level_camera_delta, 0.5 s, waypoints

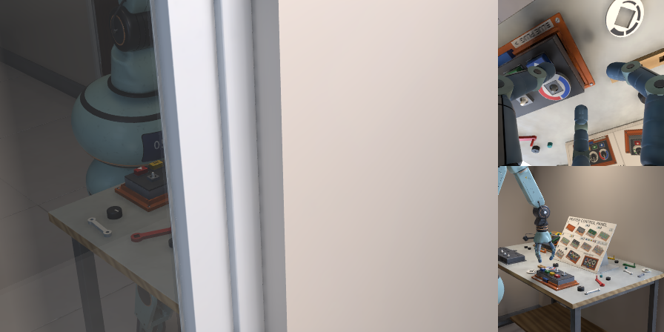R -129 807 1832, 0 100 -1, 97 0 -26, 65, tips 0 -40 146, 35 20 146, -35 20 147. Base. Camera 905, -2 44 90, 100 4 0

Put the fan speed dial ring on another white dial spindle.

R544530574501565499500t500500500i500500500m500500500 B500500500
